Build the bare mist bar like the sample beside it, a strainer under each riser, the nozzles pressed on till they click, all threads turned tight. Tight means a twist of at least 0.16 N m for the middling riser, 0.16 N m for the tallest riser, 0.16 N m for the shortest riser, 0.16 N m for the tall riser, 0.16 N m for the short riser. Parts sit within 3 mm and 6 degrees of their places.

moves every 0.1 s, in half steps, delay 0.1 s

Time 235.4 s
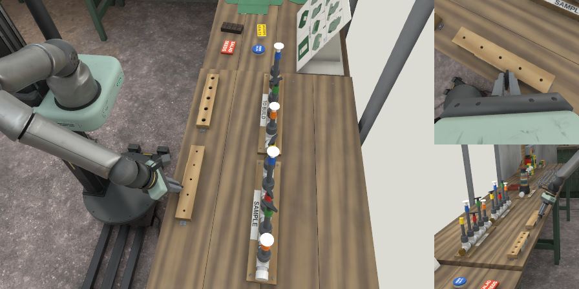C554 R458725380548585523544500410010e365614381

R495470506
R486448527
R480432550
R492430568
R513438577500502500500
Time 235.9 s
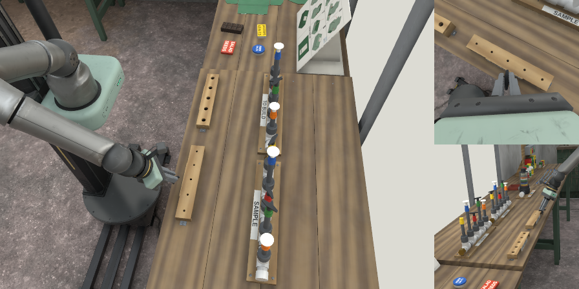C554 R456715386548585523544499410010e361605387

R531444583500506502500
R537448584500508502500
R543454584500510500500
R545456582502510500500
R547458582502510500500
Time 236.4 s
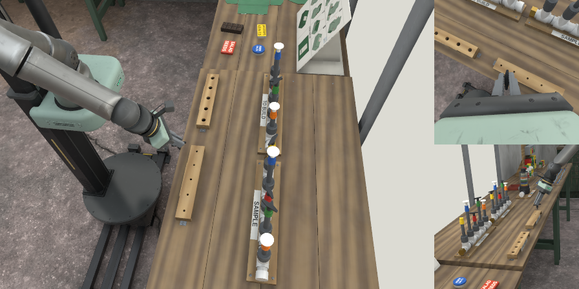C554 R465698410549585519537499407010e371585407

R551460581500510500500
R553462583500510500500
R555462581500508500500
R555464579500508500500
R557466579500510500500
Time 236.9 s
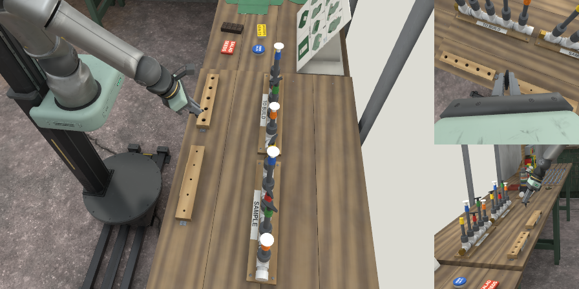C554 R480687432550586515529500404010e385576427

R559468579500510498500
R559468579500510498500
R561470580500510500500
R565472580500510500500
R565474578500510500500
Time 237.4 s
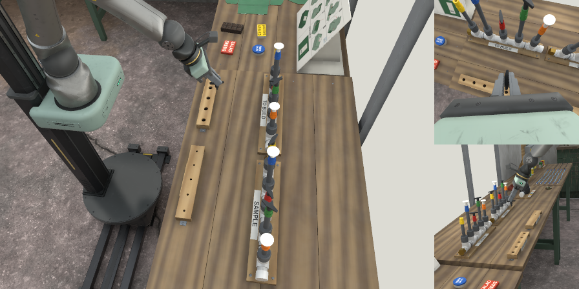C554 R495679452551585510520500402010e394573443

R565476580500510500500
R567478580500510498500
R569480578500510498500
R572482575500510498500
R574484573500510498500
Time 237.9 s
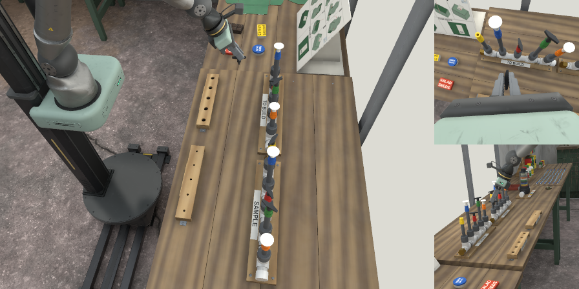C554 R516672475552585505509500400010e410577460

R576490571500508500500
R578496569500506500500
R583506561502504498500
R584514552
R570520530
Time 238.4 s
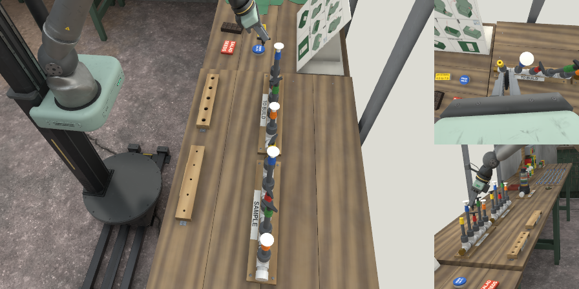C554 R538672493552585502503500400010e428589470

R549524514
R524514504
hold
R500498498
hold
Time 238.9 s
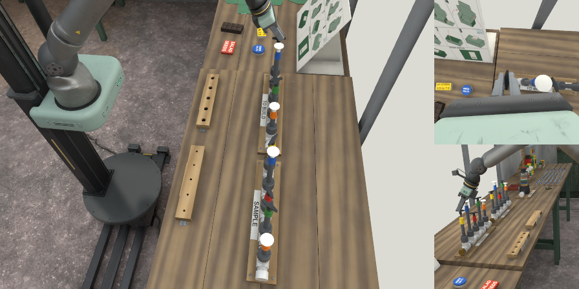C554 R547675496553585502503501400010e434594471

hold
hold
R500506502498500500500
R500512502498500498500
R500518502
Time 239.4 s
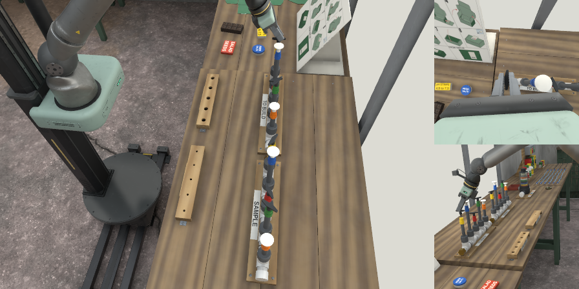C554 R547676496553585502503500400010e434595471

R500518500
R500518500
R500516500
hold
hold
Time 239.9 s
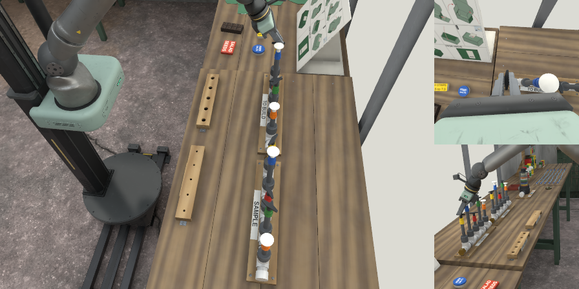C554 R547681496554584502503500400010e435596472

hold
R500500500500500500520
hold
hold
hold
R498496500
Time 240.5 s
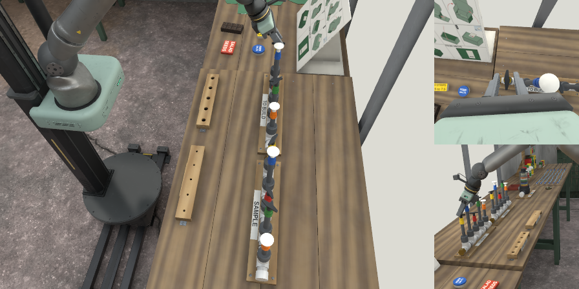C554 R547681496554584502503500400030e435596472

R494486499
R486474499
R480464500
R462456497e463464487
R433454490
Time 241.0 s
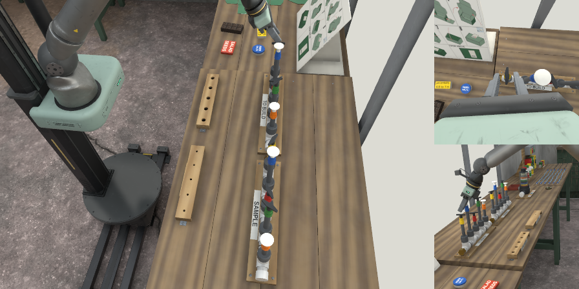C554 R542673496554584502503500400030e429590471

R409454482500502500540
R403458483
R413468486500500502500
R431478488
R457490492
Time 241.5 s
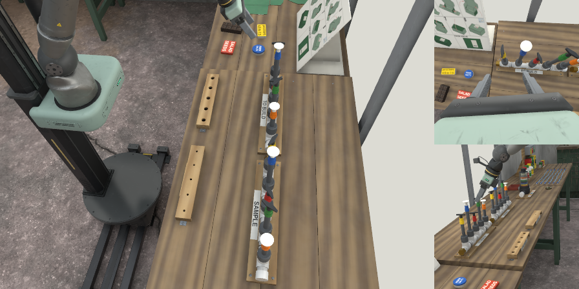C554 R520663492554584501503500400070e411577469

hold
R498500500
hold
hold
hold
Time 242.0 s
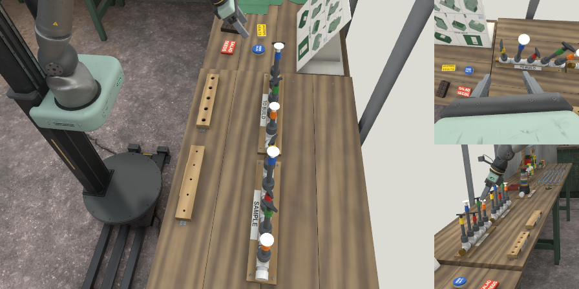C554 R516662491554584501503500400070e406575468

hold
hold
hold
hold
hold
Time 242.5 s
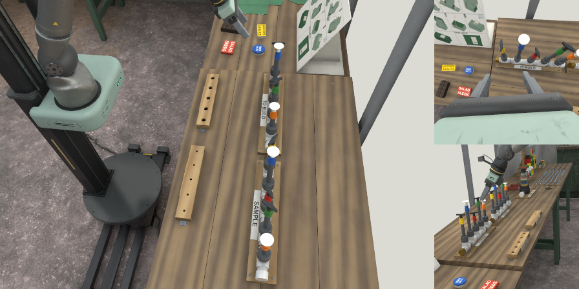C554 R516663491554584501503500400070e406575468

done
